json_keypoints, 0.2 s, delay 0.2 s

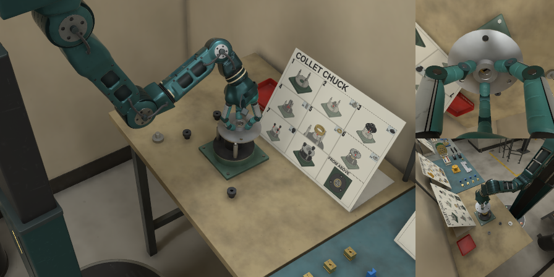R 499 -87 1001, 0 0 -100, -45 89 0, 34, tips 0 -24 153, 22 13 152, -23 13 152. Base. Camera -266 -998 2101, 41 58 -70, 81 -59 -1
{"arm": {"points": [498.7, -86.6, 1120.7, 511.2, -110.7, 1000.7, 486.8, -62.6, 1000.7], "thumb": [0.0, -23.8, 152.6], "index": [22.1, 12.7, 152.0], "middle": [-22.9, 13.2, 152.4]}, "base": [0.0, 0.0, 0.000]}

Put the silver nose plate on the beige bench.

{"arm": {"points": [489.5, -180.5, 1103.4, 498.5, -197.7, 983.4, 481.1, -163.3, 983.4], "thumb": [0.0, -5.8, 144.6], "index": [3.1, 1.7, 142.0], "middle": [-2.9, 0.2, 141.4]}, "base": [-0.1, 0.0, 0.000]}
